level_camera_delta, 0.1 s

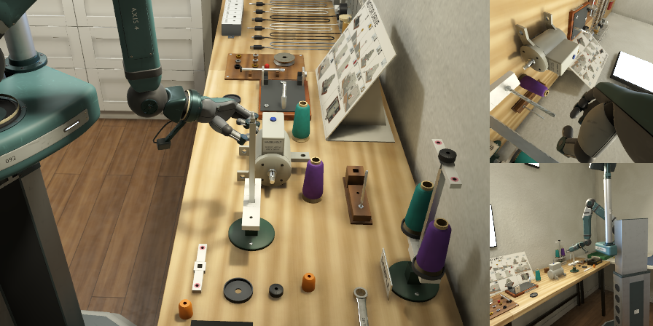R 25 619 922, 83 40 -39, 39 7 92, 8, tips 18 30 107, 18 63 108, 6 43 74. Base. Camera 848, 0 60 80, 100 0 0

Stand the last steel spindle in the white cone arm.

R494497502500499500501t500500500i500500500m500501499 B500500500
